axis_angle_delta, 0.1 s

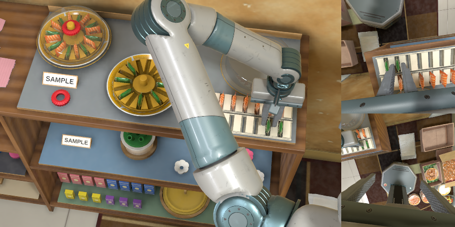R 356 65 1145, 0 0 -100, 0 -100 0, 128. L 444 307 879, 0 1 -100, -34 94 0, 18. Base. Camera -352 168 2213, 44 25 -86, 47 -88 -1

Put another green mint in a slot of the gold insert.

right position: 0.0 0.0 0.0; rotation: 0.94 0.33 0.10 0.1
left position: 0.0 0.0 -1.8; rotation: -0.63 0.07 -0.78 0.4
base: 0.0 0.0 0.0
